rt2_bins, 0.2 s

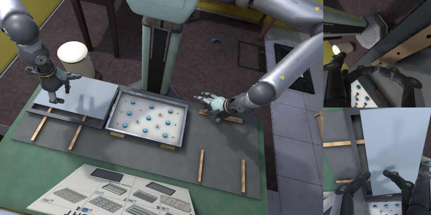R 484 -287 946, 0 0 -100, -100 0 0, 28, tips 0 -24 145, 23 101 131, 0 22 147, -23 101 131. L 354 314 878, -26 -34 -90, 66 62 -42, 7, tips 0 13 127, 23 -78 145, 0 -12 133, -23 -78 145. Base. Camera 791 114 1608, -48 -1 -88, -21 97 11

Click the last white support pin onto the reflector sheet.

0 128 128 128 128 128 128 198 128 128 128 128 128 128 128 128 128 128 128 128 129 128 124 128 128 128 255 128 128 128 128 128 128 128 128 128 128 128 128 128 128 128
